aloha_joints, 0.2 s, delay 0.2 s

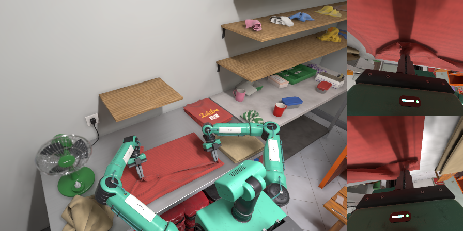R joints 107 44 -106 101 -51 104 -124, 480 -227 893, -55 0 -83, 0 -100 1, 3. L joints 112 32 -120 76 -45 109 -142, 577 245 905, -62 1 -79, -1 -100 -1, 3. Torso joints 459. Base. Camera -213 467 1974, 69 -38 -61, -48 -88 1
[1.953, 0.555, -2.091, 1.321, -0.784, 1.901, -2.482, 0.03, 1.871, 0.767, -1.848, 1.756, -0.896, 1.810, -2.157, 0.03, 0.459, 0.000, 0.000, 0.000]

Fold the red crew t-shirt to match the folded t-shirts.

[2.043, 0.638, -2.062, 1.487, -0.813, 1.836, -2.402, 0.02, 1.919, 0.806, -1.819, 1.834, -0.944, 1.773, -2.118, 0.01, 0.459, 0.000, 0.000, 0.000]
